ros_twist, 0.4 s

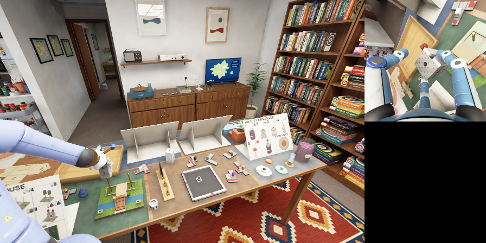R 509 -56 247, 72 -2 -70, -70 2 -72, 62, tips 0 -47 147, 31 18 153, -31 16 153. Base. Camera -205 -280 801, 84 -26 -47, -30 -95 -2

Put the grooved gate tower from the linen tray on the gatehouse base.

twist: {linear: {x: -0.019, y: 0.011, z: -0.009}, angular: {x: -0.06, y: -0.04, z: 0.03}}
gripper: {position: 0.048}
thumb: {thumb_x: 0.000, thumb_y: 0.000, thumb_z: 0.000}
index: {index_x: 0.000, index_y: 0.000, index_z: 0.000}
middle: {middle_x: 0.000, middle_y: 0.000, middle_z: 0.000}
cmd_vel: {linear: {x: 0.000, y: 0.000}, angular: {z: 0.000}}
